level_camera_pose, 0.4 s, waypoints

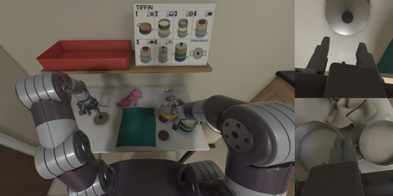R 187 548 392, 14 79 59, 97 0 -24, 5. L -343 594 398, 1 100 -1, 100 -1 0, 50. Base. Head 0 48. Camera 709, 0 74 67, 100 0 0
R547637348514579559597500476005 L414649350501600499600499500050 B500500500 E500500

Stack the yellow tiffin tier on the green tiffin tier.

R553636340519579558595500468000 L414648350501600499600499500050
